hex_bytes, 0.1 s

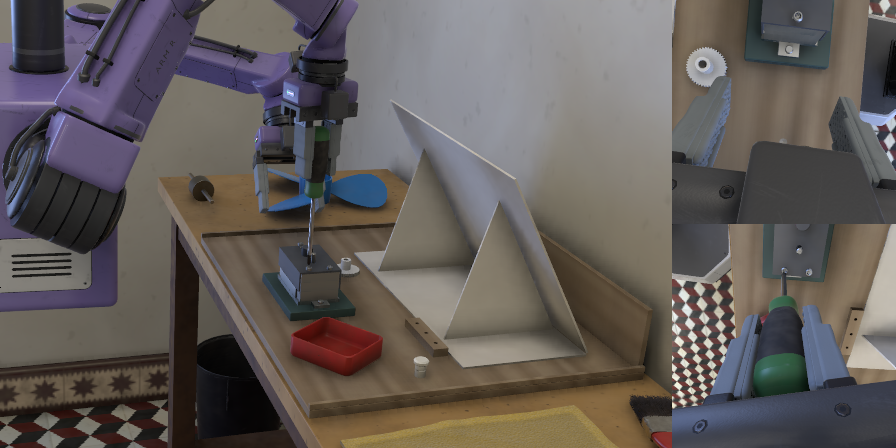R 1 433 1437, 0 100 -1, 83 1 56, 30. L -33 548 1611, 15 82 -56, -97 0 -26, 78. Base. Camera 1486, 2 34 94, 100 -7 0

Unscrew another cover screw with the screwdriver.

7FA7FE83B7FE80178CFFF8008008008008008002A7800800800
